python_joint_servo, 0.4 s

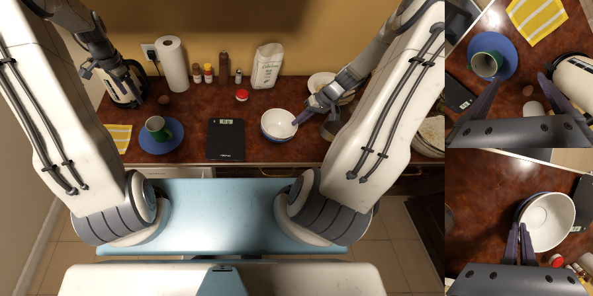R joints 28 44 109 26 38 -51, 650 -308 87, 1 31 -95, -1 95 31, 4. L joints 20 36 96 0 48 -55, 712 343 180, 0 0 -100, 56 83 0, 80. Torso joints 849. Camera 224 0 671, 47 0 -88, 0 -100 0
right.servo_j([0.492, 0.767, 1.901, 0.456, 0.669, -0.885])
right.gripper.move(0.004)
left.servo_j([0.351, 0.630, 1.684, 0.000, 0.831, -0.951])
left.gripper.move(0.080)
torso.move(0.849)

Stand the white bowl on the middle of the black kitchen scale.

right.servo_j([0.484, 0.667, 1.918, 0.419, 0.743, -0.824])
right.gripper.move(0.000)
left.servo_j([0.307, 0.707, 1.619, 0.003, 0.789, -1.031])
